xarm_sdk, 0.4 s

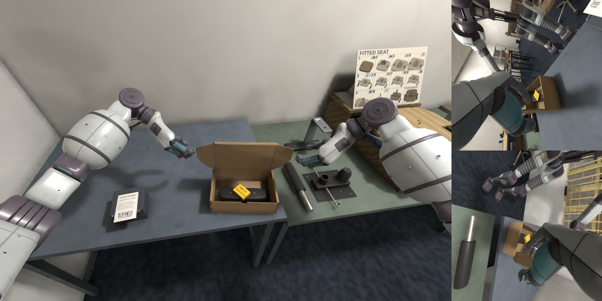R 696 -254 219, 56 44 -70, -78 55 -28, 40, tips 21 28 153, 30 88 155, 6 88 155. L 700 210 211, 35 -60 -72, 85 53 -3, 40, tips 21 -28 153, 34 -88 155, 9 -88 154. Base. Head 5 44. Camera 148 7 741, 72 6 -69, 9 -100 0
right.set_servo_cartesian([695.9, -254.0, 218.5, -158.2, 41.2, -110.4])
right.set_gripper_position(288)
right.move_thumb(21.0, 27.6, 153.1)
right.move_index(29.8, 88.1, 154.8)
right.move_middle(5.7, 88.3, 154.6)
left.set_servo_cartesian([700.1, 210.0, 210.8, -177.4, 43.9, 123.7])
left.set_gripper_position(287)
left.move_thumb(21.5, -27.7, 153.4)
left.move_index(33.7, -88.2, 154.6)
left.move_middle(8.7, -88.5, 154.4)
base.move(0.0, 0.0, 0.0)
head.move(4.9, 44.0)

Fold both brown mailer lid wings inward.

right.set_servo_cartesian([725.7, -249.9, 214.8, -182.1, 44.2, -118.5])
right.set_gripper_position(290)
right.move_thumb(20.8, 27.6, 153.1)
right.move_index(29.8, 88.3, 155.0)
right.move_middle(5.7, 88.4, 154.7)
left.set_servo_cartesian([700.0, 210.2, 210.7, -177.3, 44.0, 123.7])
left.set_gripper_position(288)
left.move_index(33.7, -88.4, 154.7)
left.move_middle(8.8, -88.7, 154.5)
base.move(-0.1, 0.0, 0.0)
